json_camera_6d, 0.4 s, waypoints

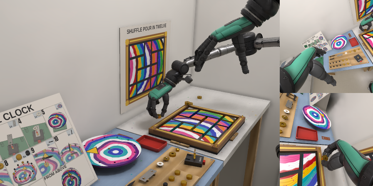R 79 92 1310, -1 95 31, -92 12 -38, 16, tips 15 29 124, 24 59 125, 5 61 126, -10 43 56, -22 42 51. L 214 -66 801, -1 95 31, 96 10 -26, 96, tips 15 12 123, 21 -106 124, 4 -106 125, -13 -107 122, -28 -104 102. Base. Camera 574, 1 -95 -32
{"right": {"position": [0.079, 0.092, 1.310], "rotation": [0.396, 0.288, -0.872, -0.918, 0.116, -0.378], "gripper": 0.016, "thumb": [0.015, 0.029, 0.124], "index": [0.024, 0.059, 0.125], "middle": [0.005, 0.061, 0.126], "ring": [-0.010, 0.043, 0.056], "little": [-0.022, 0.042, 0.051]}, "left": {"position": [0.214, -0.066, 0.801], "rotation": [0.282, -0.298, 0.912, 0.959, 0.100, -0.264], "gripper": 0.096, "thumb": [0.015, 0.012, 0.123], "index": [0.021, -0.106, 0.124], "middle": [0.004, -0.106, 0.125], "ring": [-0.013, -0.107, 0.122], "little": [-0.028, -0.104, 0.102]}, "base": [0.000, 0.000, 0.000]}

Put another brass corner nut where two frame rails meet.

{"right": {"position": [0.054, 0.120, 1.275], "rotation": [0.442, 0.291, -0.849, -0.897, 0.125, -0.424], "gripper": 0.001, "thumb": [0.016, 0.052, 0.117], "index": [0.022, 0.049, 0.122], "middle": [0.005, 0.049, 0.120], "ring": [-0.010, 0.043, 0.056], "little": [-0.022, 0.042, 0.051]}, "left": {"position": [0.215, -0.067, 0.801], "rotation": [0.282, -0.299, 0.912, 0.959, 0.101, -0.264], "gripper": 0.096, "thumb": [0.015, 0.012, 0.123], "index": [0.021, -0.106, 0.124], "middle": [0.004, -0.106, 0.125], "ring": [-0.013, -0.107, 0.122], "little": [-0.028, -0.104, 0.102]}, "base": [0.000, 0.000, 0.000]}
